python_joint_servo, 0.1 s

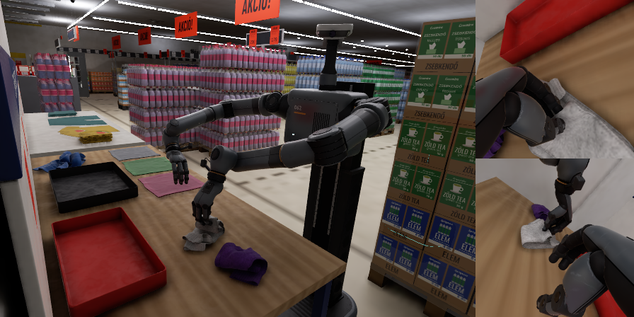R joints 21 80 -31 91 139 -60 -83, 514 -327 102, 10 33 -94, 26 90 34, 50, tips 17 13 123, 27 80 125, 6 80 125, -16 80 121. L joints 76 23 -91 90 50 -78 110, 562 -73 56, -16 -5 -99, -94 -30 17, 3, tips 17 -40 122, 25 -59 124, 6 -59 124, -13 -55 121. Torso joints 670. Base. Camera 1026 654 537, -61 -74 -29, -78 63 4
right.servo_j([0.366, 1.391, -0.540, 1.592, 2.424, -1.055, -1.450])
right.gripper.move(0.050)
right.move_thumb(0.017, 0.013, 0.123)
right.move_index(0.027, 0.080, 0.125)
right.move_middle(0.006, 0.080, 0.125)
right.move_ring(-0.016, 0.080, 0.121)
left.servo_j([1.321, 0.402, -1.590, 1.567, 0.872, -1.358, 1.912])
left.gripper.move(0.003)
left.move_thumb(0.017, -0.040, 0.122)
left.move_index(0.025, -0.059, 0.124)
left.move_middle(0.006, -0.059, 0.124)
left.move_ring(-0.013, -0.055, 0.121)
torso.move(0.670)
base.move(0.000, 0.000, 0.000)

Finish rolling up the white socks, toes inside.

right.servo_j([0.366, 1.393, -0.539, 1.594, 2.426, -1.055, -1.448])
right.move_index(0.026, 0.080, 0.125)
right.move_ring(-0.015, 0.080, 0.121)
left.servo_j([1.353, 0.428, -1.607, 1.650, 0.857, -1.380, 1.930])
left.gripper.move(0.000)
left.move_thumb(0.018, -0.048, 0.119)
left.move_index(0.025, -0.053, 0.122)
left.move_middle(0.006, -0.056, 0.123)
left.move_ring(-0.013, -0.054, 0.121)
torso.move(0.669)
